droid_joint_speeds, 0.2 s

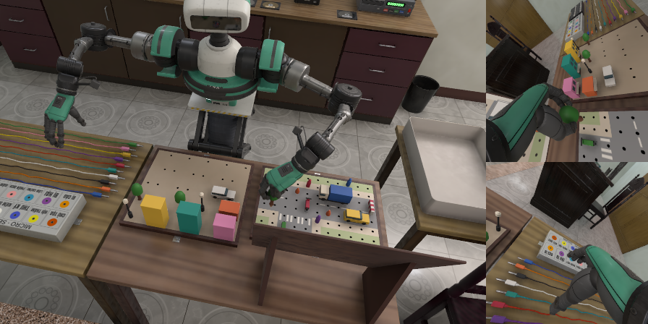R joints 85 97 -65 119 77 -68 35, 460 -422 1024, 1 0 -100, 98 -17 1, 96, tips 15 -12 123, 21 106 124, 4 106 125, -13 107 122, -28 104 102. L joints 89 68 -72 91 111 -70 -43, 535 287 989, 1 -1 -100, -47 88 -2, 30, tips 15 -24 124, 24 -69 125, 6 -69 125, -10 -42 56, -22 -41 51. Torso joints 226. Base. Camera 1167 257 1790, -68 -8 -73, -18 98 5

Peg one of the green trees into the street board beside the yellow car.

[0.00, 0.00, 0.00, 0.00, 0.00, 0.00, 0.00, 0.00, 0.000, 0.000, 0.000, 0.000, 0.000, 0.000, 0.000, 0.000, 0.000, 0.000, 0.000, 0.000, 0.000, 0.000, 0.000, -0.15, 0.32, 0.11, -0.24, 0.04, 0.03, -0.12, 0.84, 0.000, 0.000, 0.000, 0.000, 0.000, 0.000, 0.000, 0.000, 0.000, 0.000, 0.000, 0.000, 0.000, 0.000, 0.000, 0.000, 0.000, 0.000, 0.00]
